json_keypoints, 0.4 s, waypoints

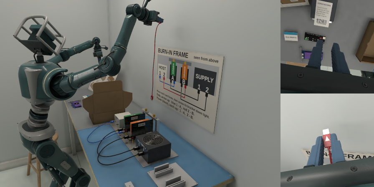R 554 -481 716, 98 2 -19, 2 -100 1, 15. L 600 243 365, 10 -5 -99, -34 -94 1, 19. Base. Camera -365 -1279 669, 66 69 -31, 72 -69 0
{"right": {"points": [435.8, -483.1, 737.9, 553.3, -463.6, 715.5, 554.0, -498.2, 715.7]}, "left": {"points": [588.3, 248.7, 484.5, 593.7, 224.6, 365.5, 607.0, 261.0, 365.0]}, "base": [0.0, 0.0, 0.000]}

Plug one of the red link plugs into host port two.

{"right": {"points": [433.6, -485.8, 737.8, 551.3, -473.3, 715.8, 551.7, -493.3, 715.8]}, "left": {"points": [586.6, 246.5, 486.0, 592.4, 222.8, 366.9, 605.7, 259.1, 366.6]}, "base": [-66.9, -48.3, -0.183]}
